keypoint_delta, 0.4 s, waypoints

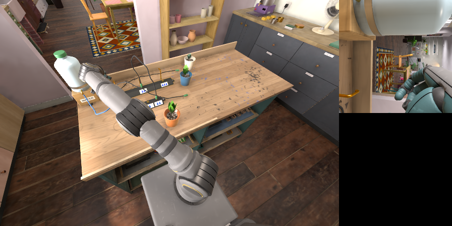R -340 440 605, 34 74 58, -76 -15 63, 12, tips 14 22 90, 14 57 91, 5 36 63. Base. Head -25 52. Camera 631, 0 79 61, 100 0 0

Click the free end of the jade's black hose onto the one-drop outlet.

R562389510467535461469528474t500500500i500500500m500500500 B500500500
